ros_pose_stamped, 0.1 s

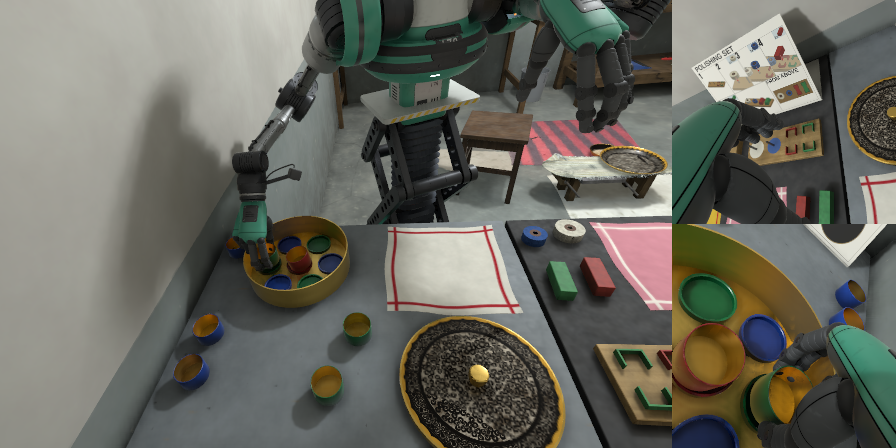R 235 -522 39, -1 0 -100, 93 -37 -1, 45, tips 15 16 124, 24 75 125, 6 78 125, -10 42 56, -22 41 52. L 491 -74 385, 0 0 -100, -100 0 0, 96, tips 15 12 123, 21 -106 124, 4 -106 125, -13 -107 122, -28 -104 102. Base. Camera 838 -465 586, -75 15 -64, 29 95 -12
right_pose: {position: {x: 0.2351, y: -0.5217, z: 0.0391}, orientation: {x: -0.826, y: -0.563, z: 0.004, w: 0.004}}
right_gripper: {position: 0.0454}
right_thumb: {thumb_x: 0.0150, thumb_y: 0.0161, thumb_z: 0.1242}
right_index: {index_x: 0.0240, index_y: 0.0754, index_z: 0.1253}
right_middle: {middle_x: 0.0064, middle_y: 0.0775, middle_z: 0.1255}
right_ring: {ring_x: -0.0098, ring_y: 0.0422, ring_z: 0.0565}
right_little: {little_x: -0.0218, little_y: 0.0412, little_z: 0.0516}
left_pose: {position: {x: 0.4913, y: -0.0743, z: 0.3847}, orientation: {x: 0.707, y: -0.707, z: -0.001, w: 0.001}}
left_gripper: {position: 0.0960}
left_thumb: {thumb_x: 0.0151, thumb_y: 0.0120, thumb_z: 0.1231}
left_index: {index_x: 0.0211, index_y: -0.1057, index_z: 0.1242}
left_middle: {middle_x: 0.0040, middle_y: -0.1063, middle_z: 0.1253}
left_ring: {ring_x: -0.0125, ring_y: -0.1069, ring_z: 0.1216}
left_little: {little_x: -0.0281, little_y: -0.1044, little_z: 0.1022}
base: {forward: 0.0000, left: 0.0000, turn_left: 0.000}

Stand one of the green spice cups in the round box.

right_pose: {position: {x: 0.2352, y: -0.5218, z: 0.0188}, orientation: {x: -0.827, y: -0.563, z: 0.004, w: 0.003}}
right_gripper: {position: 0.0304}
right_thumb: {thumb_x: 0.0152, thumb_y: 0.0274, thumb_z: 0.1233}
right_index: {index_x: 0.0234, index_y: 0.0695, index_z: 0.1245}
right_middle: {middle_x: 0.0062, middle_y: 0.0714, middle_z: 0.1243}
right_ring: {ring_x: -0.0099, ring_y: 0.0415, ring_z: 0.0565}
right_little: {little_x: -0.0211, little_y: 0.0404, little_z: 0.0523}
left_pose: {position: {x: 0.4912, y: -0.0744, z: 0.3847}, orientation: {x: 0.707, y: -0.707, z: -0.001, w: 0.001}}
